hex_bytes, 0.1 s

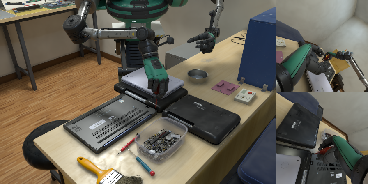R 62 486 801, -11 99 4, 46 9 -88, 9, tips 16 33 124, 24 58 125, 6 58 125, -10 43 56, -22 42 51. L 239 377 1041, -89 2 -46, -46 3 89, 42, tips 15 -18 124, 23 -75 126, 6 -75 125, -10 -40 66, -21 -39 60. Base. Camera 584, -1 51 86, 100 2 0

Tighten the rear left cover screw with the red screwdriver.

7FD80880781781991FFE78008008008008008008008008008008008008008008008008008008008008008FE800800800800800800800800800800800800800800800800800800
